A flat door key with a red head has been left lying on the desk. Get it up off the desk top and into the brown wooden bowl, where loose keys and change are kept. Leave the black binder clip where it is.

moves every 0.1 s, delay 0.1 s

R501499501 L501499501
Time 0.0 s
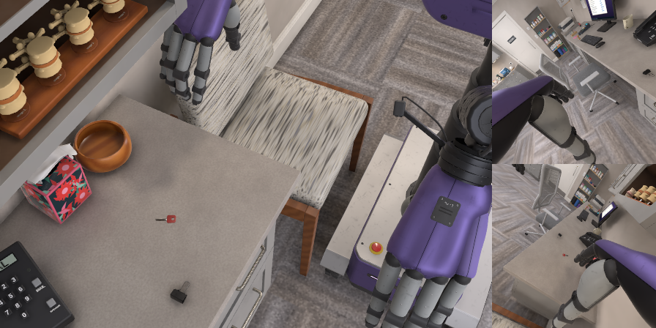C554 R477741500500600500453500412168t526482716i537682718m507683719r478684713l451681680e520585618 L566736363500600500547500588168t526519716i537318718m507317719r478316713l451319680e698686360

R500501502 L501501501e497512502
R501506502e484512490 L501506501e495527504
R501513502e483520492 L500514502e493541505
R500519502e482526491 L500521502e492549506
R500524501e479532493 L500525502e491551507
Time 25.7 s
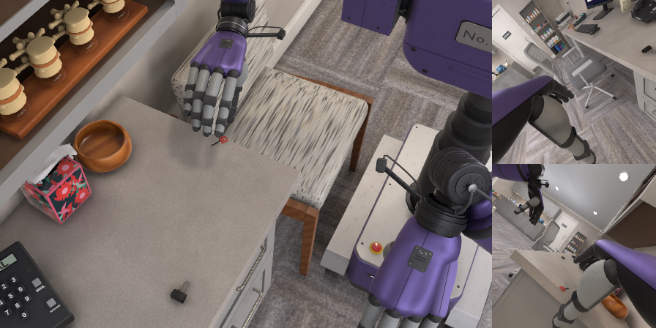C554 R481790499487578438484437424168t527484717i537679720m507680719r479681713l451679681e489641593 L566776363500600500547500588168t526519716i537318718m507317719r478316713l451319680e683764370

R500501502t500502500i500498500m500496500l500499501
R501501502t499501499m500496500r500496500l500499501
R501501502i500498499m500496500l501497502
R501501502t500502500i500497500m500495500r499495500l500497502
Rt500502500i500497500l500498501
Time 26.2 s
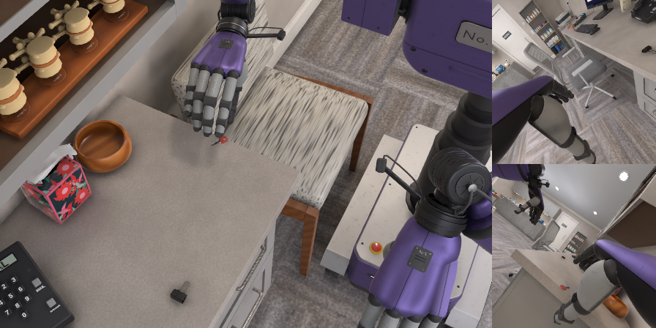C554 R481791500487578438484437424158t526491718i537674720m507677720r479675713l451676683e488642593 L566776363500600500547500588168t526519716i537318718m507317719r478316713l451319680e683764370

R501501502t500504500i500496500m500496500r500495500l500497501
Rm500495500l501500500
R501501502t500504500i500497500r500496500l500497502
Rt500503500i500497500m500495500l500496502
R501501502t500505500i500497500m500495500r500496500l500497502
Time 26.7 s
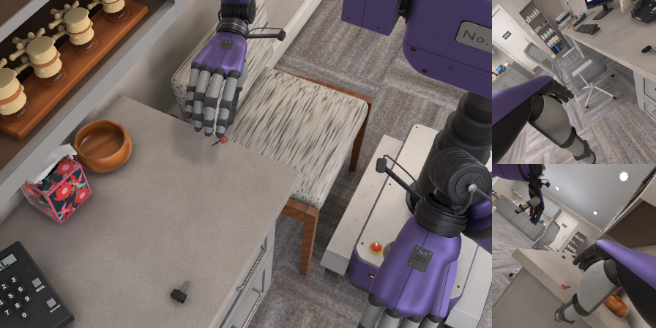C554 R481792500487578438484437424146t526496718i537668720m507668719r478668712l451672685e487643594 L566776363500600500547500588168t526519716i537318718m507317719r478316713l451319680e683764370

Ri500497500m500496500l500497501
R501501502499500500500t500504500i500497500m500495500r500495500l500497501
hold
R500501502t500504500i500497500m500495500r500495500l500496502
R501501502
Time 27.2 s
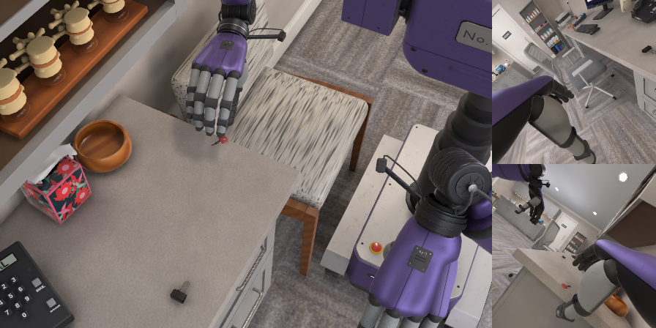C554 R481793501487577438484436425134t526503718i537663720m507661719r478662712l451665688e487644594 L566776363500600500547500588168t526519716i537318718m507317719r478316713l451319680e683764370

R501501502t500504500i500497500m500496500r500496500l500495502
R501501502t500504500i500497500m500497500
R501501501t500504500i500493500m500495500r500495500l500496501
R501501501t500504500i500497500
R501501502t500504500i500497500m500495500r500495500l500496501
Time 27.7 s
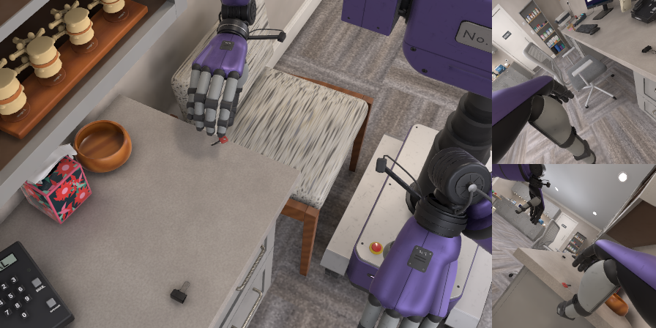C554 R481793501487577438484436425122t526508718i536657720m507655719r478656712l451658690e486645594 L566776363500600500547500588168t526519716i537318718m507317719r478316713l451319680e683764370

Rt500504500i500497500m500497500
R500501502t500504500i500492500m500496500r500496500l501496500
R500501502t500504500i500497500
R501501502t500504500i500497500m500495500r500495500l500496500
R501501502t500504500i500497500
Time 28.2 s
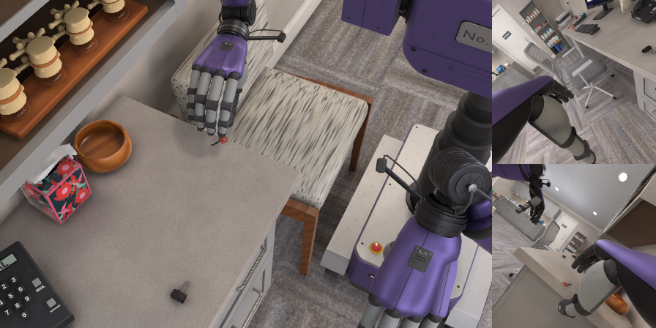C554 R481794501487577438484436425109t526514718i536650720m507649720r478650712l452652691e486646595 L566776363500600500547500588168t526519716i537318718m507317719r478316713l451319680e683764370

R501501502t500504500m500495500r500495500l500496500
Rt500504500i500496500
R501501502t500504500i500496500m500496500r500496500l500496500
R501501502t500504500i500496500
R501501502t500504500i501496500m500495500r500496500l500496500
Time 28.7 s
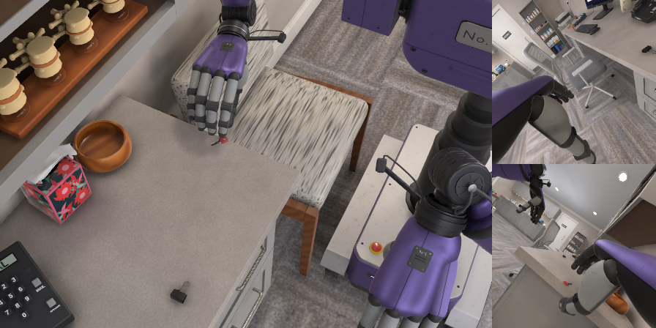C554 R481795502487577438484436425097t526521718i536645720m507642720r478643712l452646691e485647595 L566776363500600500547500588168t526519716i537318718m507317719r478316713l451319680e683764370

R501501502t500504500i501495500
R501501502t500504500i500495500m500495500r500495500l500496500
Rt500504500i500495500l500497500
R500501502i500498500r500495500l500495500
R501501502t500513499i500493499m500496499
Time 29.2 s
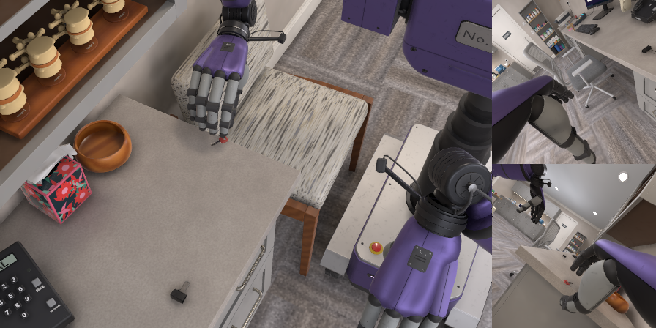C554 R482796502487577438484436425084t527527718i537637720m507635720r478637712l452640691e485647595 L566776363500600500547500588168t526519716i537318718m507317719r478316713l451319680e683764370

R501501502t500504500m500495500r500495500l500496500
R501501502499500501500t500503500i500495500l500497500
Rt500503500i500497500m500498500r500496500l500496500
R500501502t500502500i500497500m500497500l500497500
Rt500504500r500496500l500495500
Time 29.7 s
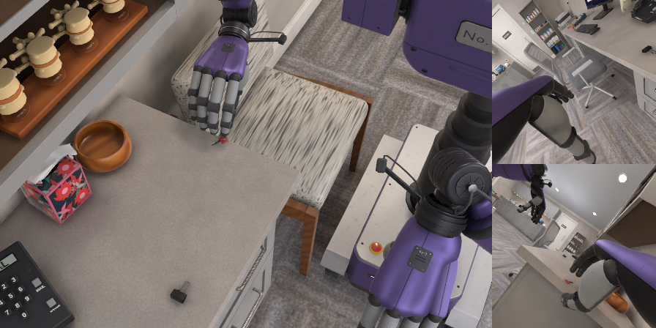C554 R482797502486576437484435425069t527535717i537630719m507630719r478630713l452634691e484649596 L566776363500600500547500588168t526519716i537318718m507317719r478316713l451319680e683764370

R501501502t501513498i500493499m500495499
Rt500502500i500499500m500499500l500498500
Rt500510498i500494499m500496499
Rt499495501i500502501m500501500
Rt500504500i500498500m500499500
